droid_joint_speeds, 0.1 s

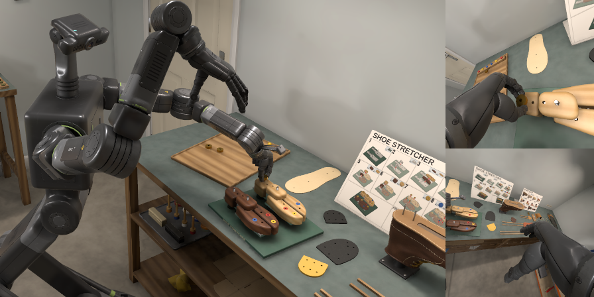R joints 129 48 -64 82 -94 115 -147, 423 -307 578, 0 0 -100, 100 0 0, 96, tips 15 -12 123, 21 106 124, 4 106 125, -13 107 122, -28 104 102. L joints 83 11 -88 58 46 -95 108, 635 143 108, 4 -1 -100, -48 -88 -1, 21, tips 15 -29 124, 23 -66 125, 6 -65 125, -10 -43 56, -22 -42 51. Torso joints 302. Base. Camera 364 -1353 1022, 7 88 -47, 100 -5 6

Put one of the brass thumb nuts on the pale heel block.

[0.00, 0.00, 0.00, 0.00, 0.00, 0.00, 0.00, 0.00, 0.000, 0.000, 0.000, 0.000, 0.000, 0.000, 0.000, 0.000, 0.000, 0.000, 0.000, 0.000, 0.000, 0.000, 0.000, 0.01, -0.13, -0.04, -0.21, 0.00, -0.03, -0.12, 0.93, 0.000, 0.000, 0.000, 0.000, 0.000, 0.000, 0.000, 0.000, 0.000, 0.000, 0.000, 0.000, 0.000, 0.000, 0.000, 0.000, 0.000, 0.000, 0.00]
